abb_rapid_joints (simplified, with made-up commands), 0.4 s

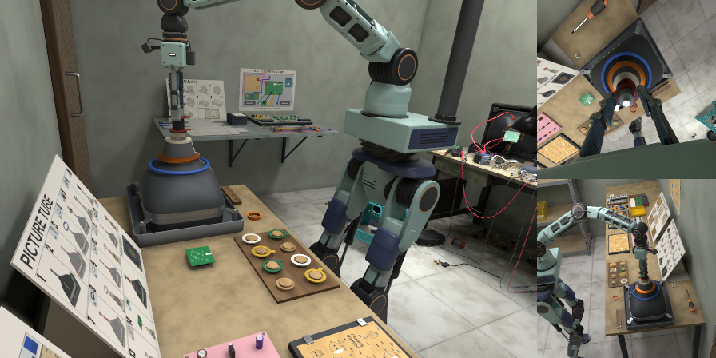R joints -2 56 -43 60 35 76 -11, 638 -190 314, -1 0 -100, -40 -92 0, 48. Torso joints 426. Base. Camera 857 801 480, -44 -83 -34, -89 45 6
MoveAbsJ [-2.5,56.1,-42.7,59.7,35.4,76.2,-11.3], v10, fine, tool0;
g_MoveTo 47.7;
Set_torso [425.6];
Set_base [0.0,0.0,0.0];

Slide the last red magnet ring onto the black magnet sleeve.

MoveAbsJ [-2.5,56.4,-42.4,60.2,35.5,75.3,-11.5], v10, fine, tool0;
g_MoveTo 37.1;
Set_base [0.1,0.0,0.0];
